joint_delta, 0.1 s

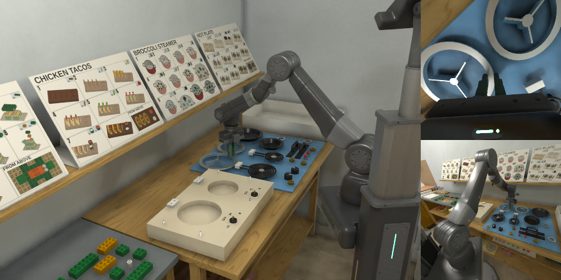R joints -52 56 66 0 58 23, 481 442 37, 0 0 -100, 49 -87 0, 13. Torso joints 454. Base. Camera -1192 588 830, 92 -3 -39, -4 -100 -3

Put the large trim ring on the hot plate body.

R500474493501533500487
